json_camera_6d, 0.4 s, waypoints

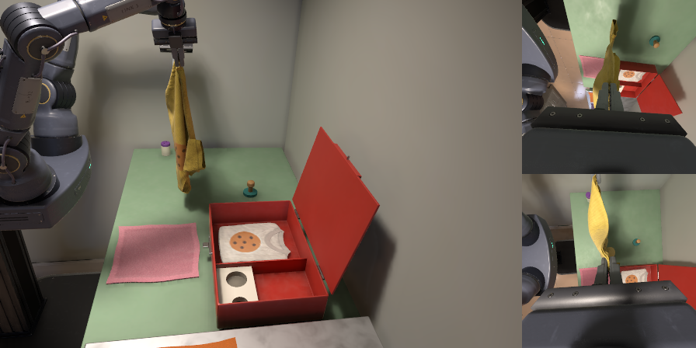R -230 -318 1052, -6 56 83, 99 -10 14, 3. L -290 -355 1295, 4 100 2, 98 -5 21, 2. Base. Camera 815, 7 -86 -51
{"right": {"position": [-0.230, -0.318, 1.052], "rotation": [-0.160, -0.824, 0.544, 0.985, -0.098, 0.141], "gripper": 0.003}, "left": {"position": [-0.290, -0.355, 1.295], "rotation": [-0.213, -0.013, 0.977, 0.976, -0.045, 0.212], "gripper": 0.002}, "base": [0.000, 0.000, 0.000]}

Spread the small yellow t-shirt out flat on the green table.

{"right": {"position": [-0.247, -0.296, 1.090], "rotation": [-0.135, -0.723, 0.677, 0.984, -0.020, 0.175], "gripper": 0.005}, "left": {"position": [-0.292, -0.424, 1.315], "rotation": [-0.178, -0.255, 0.950, 0.984, -0.028, 0.177], "gripper": 0.003}, "base": [0.000, 0.000, 0.000]}
